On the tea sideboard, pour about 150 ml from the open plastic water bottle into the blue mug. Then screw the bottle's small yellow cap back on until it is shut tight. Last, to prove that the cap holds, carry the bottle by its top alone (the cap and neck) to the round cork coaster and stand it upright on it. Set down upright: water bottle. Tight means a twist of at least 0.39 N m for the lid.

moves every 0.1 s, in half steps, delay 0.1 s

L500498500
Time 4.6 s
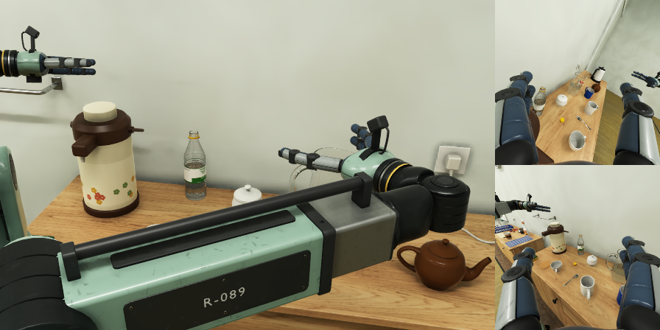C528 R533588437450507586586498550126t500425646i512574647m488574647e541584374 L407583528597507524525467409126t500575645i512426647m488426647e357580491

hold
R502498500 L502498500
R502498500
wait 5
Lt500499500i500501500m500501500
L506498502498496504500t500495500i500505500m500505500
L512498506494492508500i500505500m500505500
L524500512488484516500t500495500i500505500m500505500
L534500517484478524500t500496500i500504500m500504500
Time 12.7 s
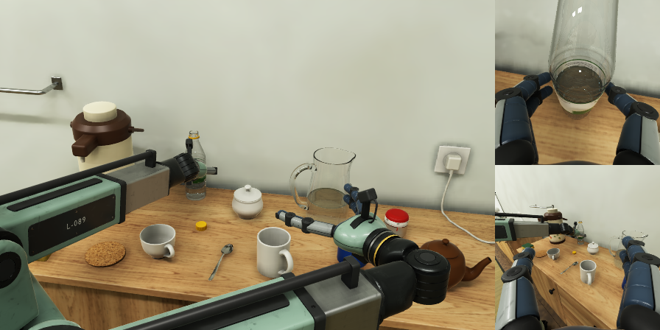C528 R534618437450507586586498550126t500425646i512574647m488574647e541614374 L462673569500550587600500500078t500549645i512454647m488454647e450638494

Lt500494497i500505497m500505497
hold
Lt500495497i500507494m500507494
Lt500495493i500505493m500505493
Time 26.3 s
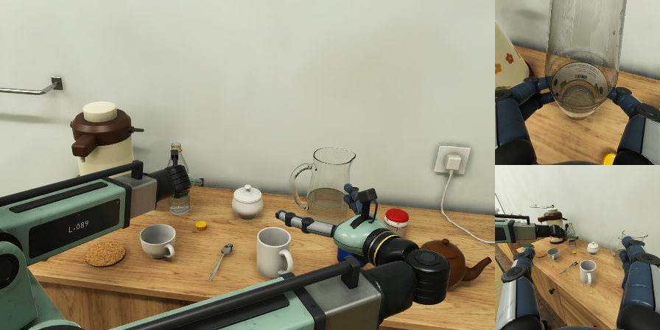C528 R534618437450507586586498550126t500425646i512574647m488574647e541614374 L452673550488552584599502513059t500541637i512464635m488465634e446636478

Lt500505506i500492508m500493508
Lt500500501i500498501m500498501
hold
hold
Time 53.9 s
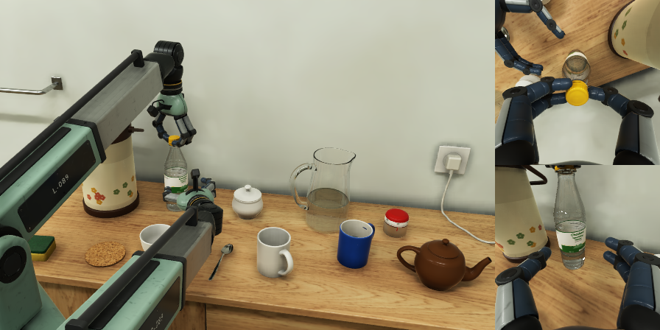C528 R462665530468520593595500533080t500451645i512549646m488548646e477646450 L451641549500600500418500558020t500521629i512485629m488481630e442585525

R547468441502496500500 L447472427
R535476457502496500500 L436482413
R525484468 L430490403
R512490482 L426494399
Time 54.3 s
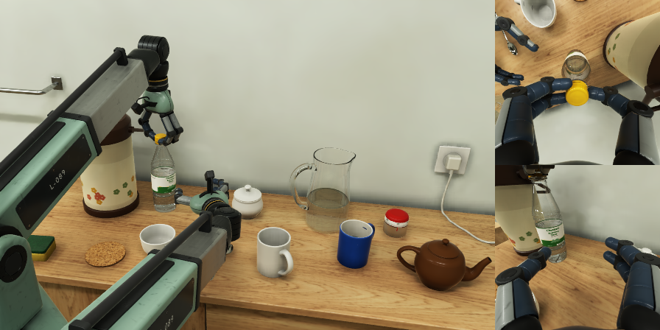C528 R471659519466519592594500535080t500451645i512549646m488548646e484642440 L442636538500600501419500558020t500521629i512485629m488481630e435582515

R506494492 L424496396
L424496396
L426496399498500502500
L430500403
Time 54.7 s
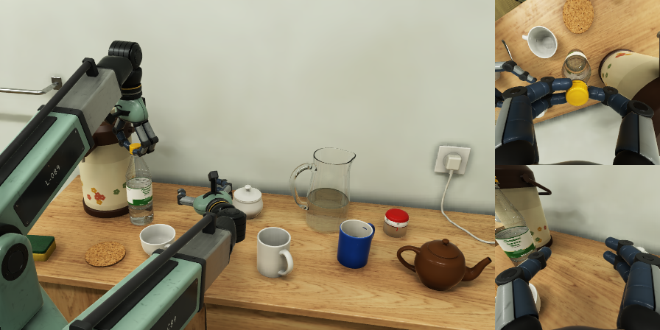C528 R472658517465519592594500535080t500451645i512549646m488548646e486641438 L429636521500600501419500558020t500521629i512485629m488481630e423582497

L436504411
L442508421
L451512433
L463512447
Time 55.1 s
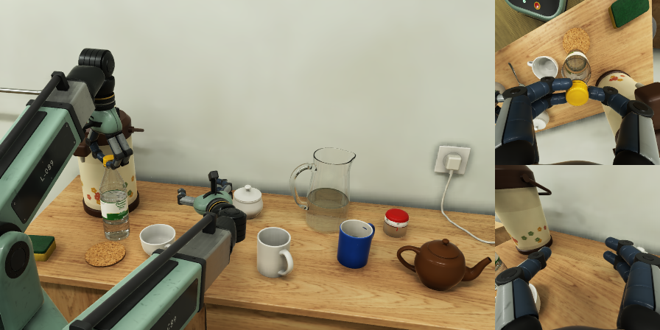C528 R472658517465519592594500535080t500451645i512549646m488548646e486641438 L417637504500600500419500558020t500520629i512485629m488481630e412585479

L473512461
L483510474
L490506484
L496502492
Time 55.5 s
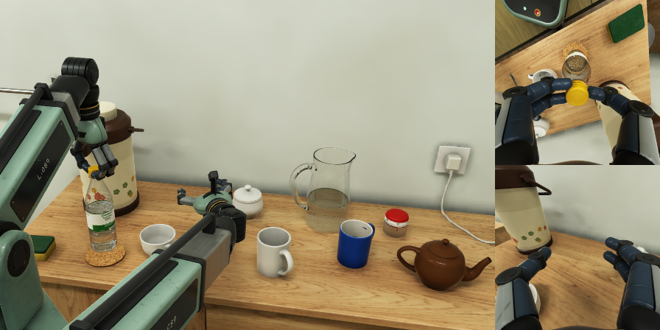C528 R472658517465519592594500535080t500451645i512549646m488548646e486641438 L412639498500600500419500558020t500520629i512485629m488481630e409587475

L498500496
hold
hold
hold
